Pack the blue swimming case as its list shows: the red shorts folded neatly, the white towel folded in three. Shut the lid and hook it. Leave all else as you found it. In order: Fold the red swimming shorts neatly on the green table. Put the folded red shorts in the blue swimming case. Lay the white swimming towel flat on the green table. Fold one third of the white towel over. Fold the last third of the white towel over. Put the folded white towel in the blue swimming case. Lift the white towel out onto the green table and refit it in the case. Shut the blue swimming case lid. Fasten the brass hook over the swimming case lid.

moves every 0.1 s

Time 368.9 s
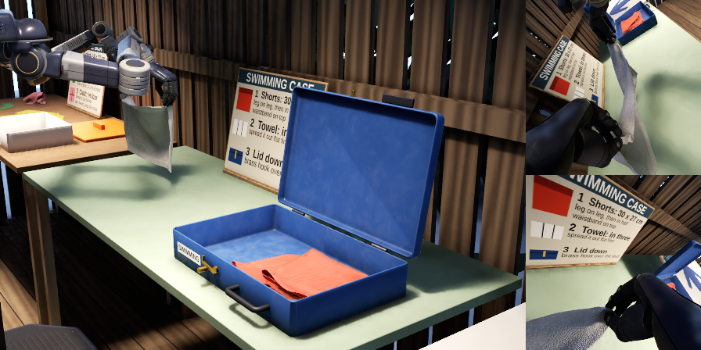C516 R419601817500600499597500477000t518545622i522560626m504554625r488551621l473553610e404570749 L367601892500600499421500561000t517456622i522440626m504444625r487448622l473447609e280584905

hold
hold
hold
hold
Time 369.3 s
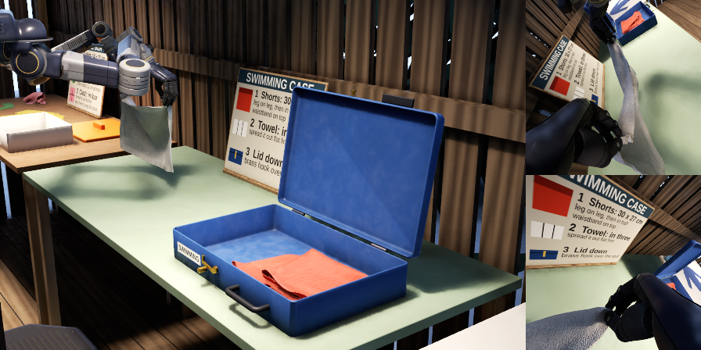C516 R419601817500600499597500477000t518545622i522560626m504554625r488551621l473553610e404570749 L367601892500600499421500561000t517456622i522440626m504444625r487448622l473447609e280584905

hold
hold
hold
hold
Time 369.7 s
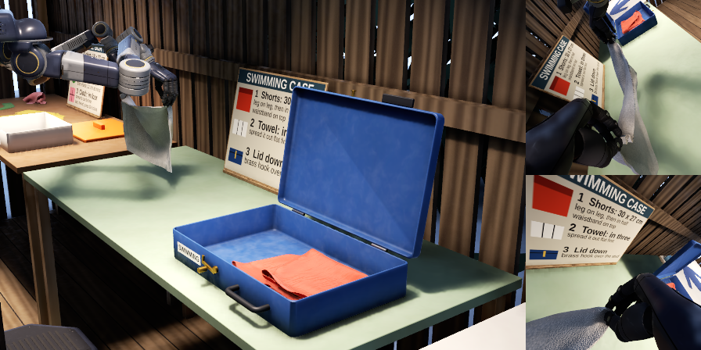C516 R419601817500600499597500477000t518545622i522560626m504554625r488551621l473553610e404570749 L367601892500600499421500561000t517456622i522440626m504444625r487448622l473447609e280584905

hold
hold
hold
hold
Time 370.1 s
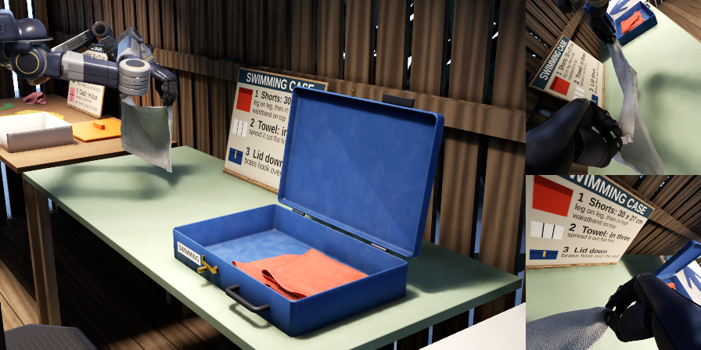C516 R419601817500600499597500477000t518545622i522560626m504554625r488551621l473553610e404570749 L367601892500600499421500561000t517456622i522440626m504444625r487448622l473447609e280584905

hold
hold
hold
R512500506e502487502 L510500508500502500500
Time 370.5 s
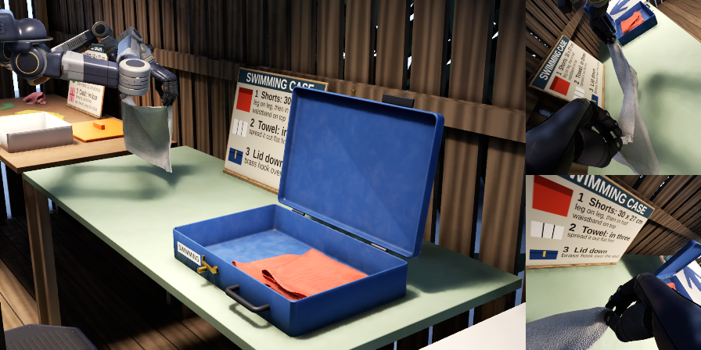C516 R419601817500600499597500477000t518545622i522560626m504554625r488551621l473553610e404570749 L368601892500600499421500561000t517456622i522440626m504444625r487448622l473447609e280584905

R524501512e504473501 L520501517500504500500
R527502512e503474503 L522502519501504500500
R524502510501500500500e501487505 L519503517501503500500
R518502508e500498507 L514503513500502499500
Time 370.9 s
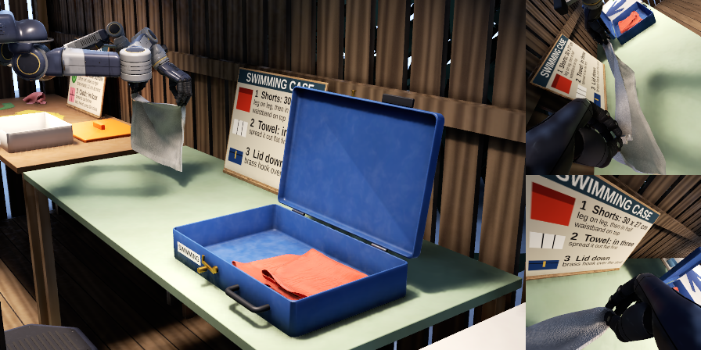C516 R431602823500600500597500477000t518545622i522560626m504554625r488551621l473553610e405561751 L377603901499600500424500566000t518456622i522440626m504444625r487448622l473447609e289580905

R512505505 L510504510500501499500
R508511502 L506509507
R506516501 L504515505
R503520500 L502521502
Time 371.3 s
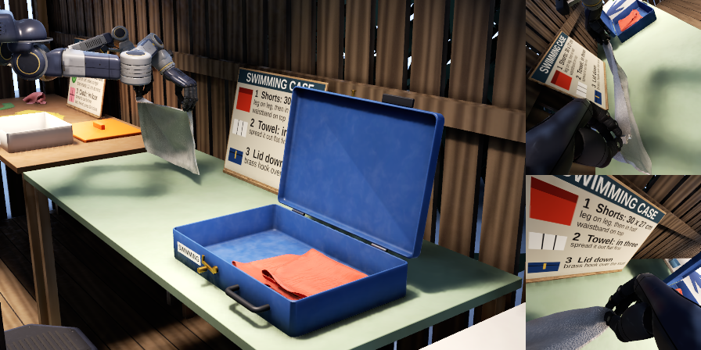C516 R435608825500600500597500477000t518545622i522560626m504554625r488551621l473553610e405564752 L380608904500600500425500566000t518456622i522440626m504444625r487448622l473447609e293580904

R499522499 L499523499
R491522493e499510494 L490522494e490513498
R483520488500499500500 L482520489e482516499
R476520483500498500500 L475520484e476520498
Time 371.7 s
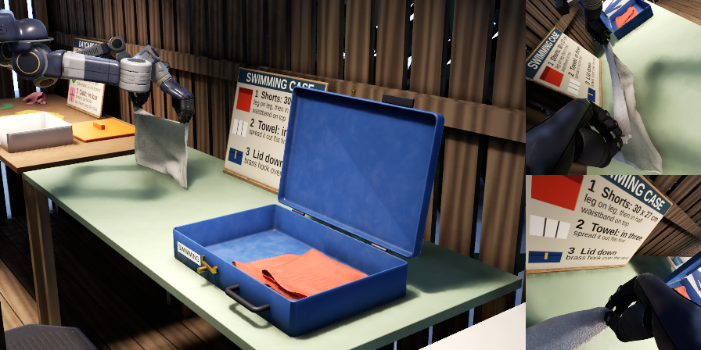C516 R430618821500600500598500478000t518545622i522560626m504554625r488551621l473553610e405569749 L375618901500600500425500566000t518456622i522440626m504444625r487448622l473447609e287586903

R472521481500498500500 L472521481
R472521481500498500500 L472521481
R473523482 L473523482
R474525483500499500500e495514486 L474525483
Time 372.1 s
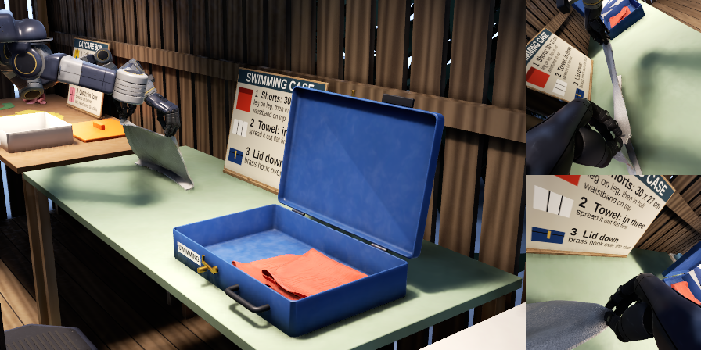C516 R418628813500600500598500480000t518545622i522560626m504554625r488551621l473553610e403576741 L363628893501600500425500566000t518456622i522440626m504444625r487448622l473447609e275597899

R475526483500499500500e495511487 L475526483
R475527482500499500500 L474527482
R473528482 L473528482
R473528482500499501500 L473528482e475519480
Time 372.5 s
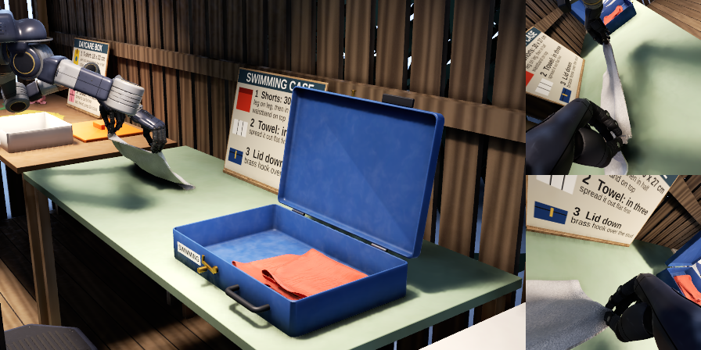C516 R407640806500600500598500482000t518545622i522560626m504554625r488551621l473553610e400583735 L352641885501600500425501566000t518456622i522440626m504444625r487448622l473447609e263608891

R474527482 L474528482
R475526483500499500500e493511491 L475526483
R475525484 L476525484
R476524484499499500500 L476524485
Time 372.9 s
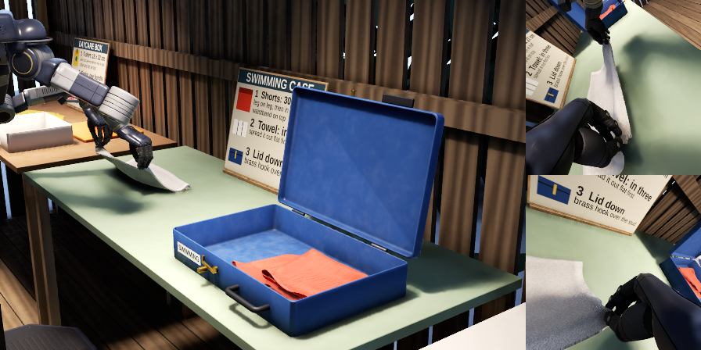C516 R396652798500600500599500483000t518545622i522560626m504554625r488551621l473553610e396588731 L342653878501600500425501566000t518456622i522440626m504444625r487448622l473447609e253616879

R477523484e489516490 L476523484
R478522484500499500500 L477522484
R478521485500498500500 L478521485e483507476
R479520486 L479519486
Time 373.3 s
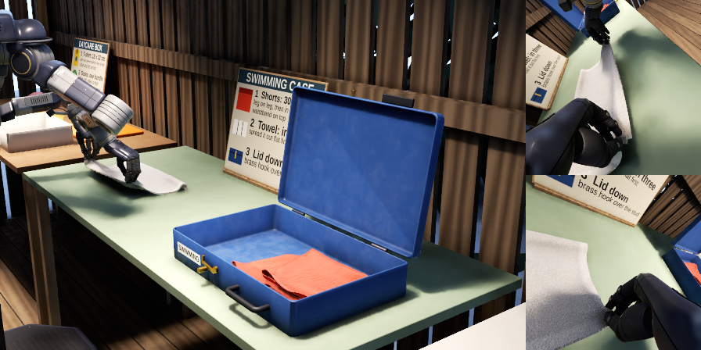C516 R387662791500600500599500486000t518545622i522560626m504554625r488551621l473553610e392594727 L332662871500600500425500566000t518456622i522440626m504444625r487448622l473447609e244622866

R480518486500499500500 L480517487
R481514487500499501500 L481515488e481494491
R482512488500498501500 L482512488e478487502
R483510489500498500500 L483510488e478485507
